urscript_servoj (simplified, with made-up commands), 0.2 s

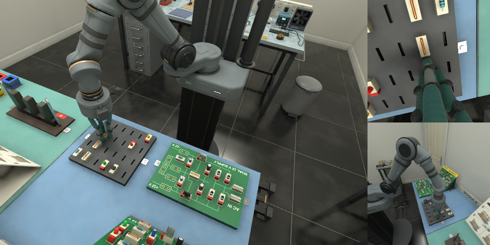R joints 25 5 31 119 -9 35 -69, 486 -226 835, 0 0 -100, 50 -87 0, 19. Torso joints 709. Base. Camera 843 193 1466, -65 -20 -73, -39 92 9
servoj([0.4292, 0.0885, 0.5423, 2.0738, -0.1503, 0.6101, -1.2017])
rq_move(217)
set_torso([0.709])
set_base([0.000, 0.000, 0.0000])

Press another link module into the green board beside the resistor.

servoj([0.4256, 0.0819, 0.4700, 2.0709, -0.1748, 0.6959, -1.2054])
rq_move(255)
